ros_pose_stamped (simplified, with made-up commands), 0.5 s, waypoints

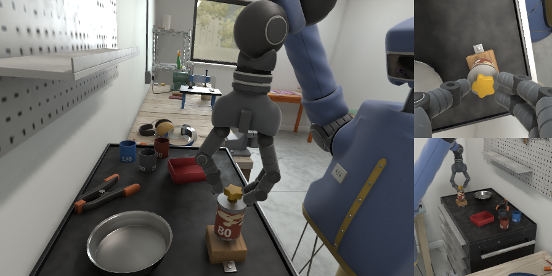R 562 174 150, 0 1 -100, -95 32 0, 36, tips 0 -30 176, 15 29 178, -15 29 178. Camera 685 535 385, -16 -92 -36, -99 13 10
pose: {position: {x: 0.5617, y: 0.1739, z: 0.1504}, orientation: {x: -0.581, y: 0.814, z: 0.003, w: 0.003}}
gripper: {position: 0.0363}
thumb: {thumb_x: 0.0000, thumb_y: -0.0298, thumb_z: 0.1762}
index: {index_x: 0.0152, index_y: 0.0289, index_z: 0.1778}
middle: {middle_x: -0.0152, middle_y: 0.0290, middle_z: 0.1778}

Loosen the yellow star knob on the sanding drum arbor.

pose: {position: {x: 0.5607, y: 0.1729, z: 0.1495}, orientation: {x: -0.118, y: 0.993, z: -0.001, w: 0.002}}
gripper: {position: 0.0365}
thumb: {thumb_x: 0.0000, thumb_y: -0.0301, thumb_z: 0.1763}
index: {index_x: 0.0152, index_y: 0.0295, index_z: 0.1777}
middle: {middle_x: -0.0152, middle_y: 0.0291, middle_z: 0.1777}
